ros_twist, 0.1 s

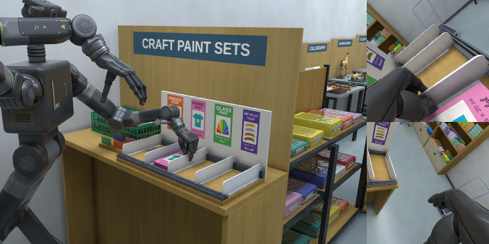R 378 -326 406, 0 0 -100, 100 0 0, 96, tips 15 -12 123, 21 106 124, 4 106 125, -13 107 122, -28 104 102. L 563 119 59, 10 -8 -99, -75 64 -13, 0, tips 15 -47 121, 16 -58 125, 7 -45 63, -10 -43 56, -22 -42 51. Base. Camera 595 -1322 613, -4 96 -26, 100 4 2

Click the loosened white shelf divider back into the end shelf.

right_twist: {linear: {x: 0.008, y: 0.000, z: -0.002}, angular: {x: 0.00, y: 0.00, z: 0.00}}
right_gripper: {position: 0.096}
right_thumb: {thumb_x: 0.000, thumb_y: 0.000, thumb_z: 0.000}
right_index: {index_x: 0.000, index_y: 0.000, index_z: 0.000}
right_middle: {middle_x: 0.000, middle_y: 0.000, middle_z: 0.000}
right_ring: {ring_x: 0.000, ring_y: 0.000, ring_z: 0.000}
right_little: {little_x: 0.000, little_y: 0.000, little_z: 0.000}
left_twist: {linear: {x: 0.005, y: 0.000, z: 0.061}, angular: {x: 0.00, y: 0.00, z: 0.00}}
left_gripper: {position: 0.000}
left_thumb: {thumb_x: 0.000, thumb_y: 0.000, thumb_z: 0.000}
left_index: {index_x: 0.000, index_y: 0.000, index_z: 0.000}
left_middle: {middle_x: 0.000, middle_y: 0.000, middle_z: 0.000}
left_ring: {ring_x: 0.000, ring_y: 0.000, ring_z: 0.000}
left_little: {little_x: 0.000, little_y: 0.000, little_z: 0.000}
cmd_vel: {linear: {x: 0.000, y: -0.001}, angular: {z: -0.01}}
